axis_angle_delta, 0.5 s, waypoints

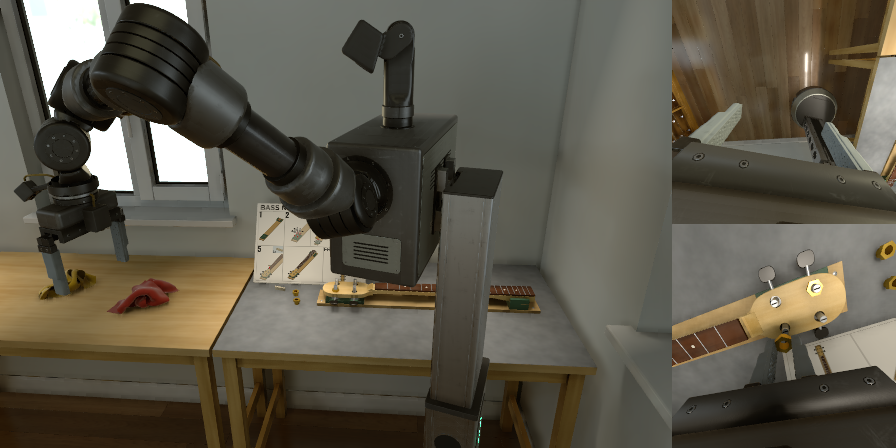R 309 -430 922, 0 0 -100, 98 19 0, 21. L 417 476 1332, 0 0 -100, 0 -100 0, 110. Base. Camera -228 969 1692, 37 -85 -38, -92 -39 -2

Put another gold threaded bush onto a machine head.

right position: 0.0 0.0 -0.8; rotation: 0.00 0.01 1.00 0.5; gripper: 0.0
left position: 0.1 0.0 0.0
base: 0.0 0.0 0.0
